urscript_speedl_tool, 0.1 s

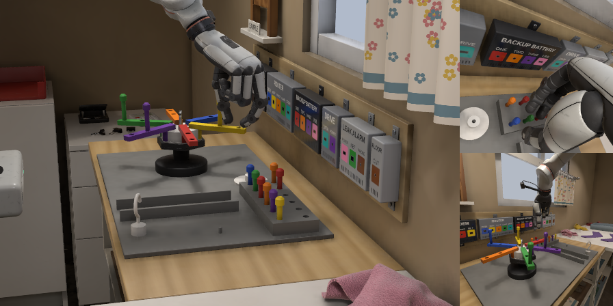R 16 395 1643, -2 100 0, 90 2 -43, 23, tips 21 44 177, 34 88 178, 9 89 178, -14 57 94, -30 55 84. Base. Camera 583, 0 28 96, 100 0 0

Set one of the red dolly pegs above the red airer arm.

speedl(in_tool([-0.015, 0.213, 0.101, 0.06, 0.06, -0.17]), a=5)
rq_move(211)
set_thumb([0.000, 0.000, 0.000])
set_index([0.000, 0.000, 0.000])
set_middle([0.000, 0.000, 0.000])
set_ring([0.000, 0.000, 0.000])
set_little([0.000, 0.000, 0.000])
set_base([0.000, 0.000, 0.00])
